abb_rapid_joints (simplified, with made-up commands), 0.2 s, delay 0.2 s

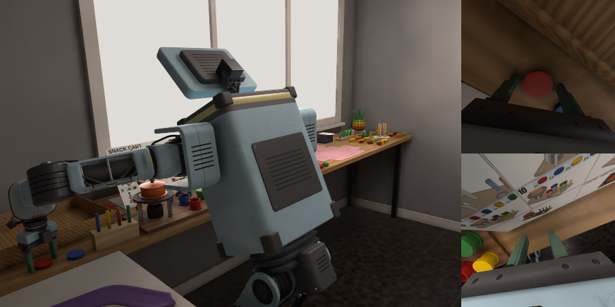R joints 112 67 -97 112 -94 82 -121, 448 -351 102, 0 0 -100, -24 -97 0, 40. L joints 106 78 -105 86 91 -67 32, 438 561 14, 1 -1 -100, 42 -91 1, 77. Torso joints 429. Base. Camera -740 801 584, 71 -66 -22, -69 -72 -4
T_ROB_R: MoveAbsJ [112.3,67.0,-97.0,112.2,-93.8,82.2,-120.9], v10, fine, tool0;
T_ROB_R: g_MoveTo 40.1;
T_ROB_L: MoveAbsJ [106.1,78.1,-105.0,85.5,90.7,-66.5,32.4], v10, fine, tool0;
T_ROB_L: g_MoveTo 77.4;
Set_torso [429.1];
Set_base [0.0,0.0,0.0];

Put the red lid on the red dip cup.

T_ROB_L: MoveAbsJ [106.0,78.1,-104.9,85.4,91.0,-66.5,32.1], v10, fine, tool0;
T_ROB_L: g_MoveTo 52.5;
Set_base [0.0,-0.2,0.0];
